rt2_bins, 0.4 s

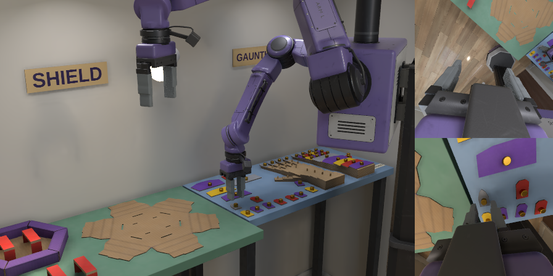R 442 -68 47, 0 0 -100, -53 -85 0, 30. L 445 383 467, 0 0 -100, 0 -100 0, 94. Base. Camera -135 1314 687, 42 -86 -28, -90 -44 -2

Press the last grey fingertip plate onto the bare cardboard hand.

0 129 128 112 128 128 128 175 128 128 128 128 128 128 0 128 128 128
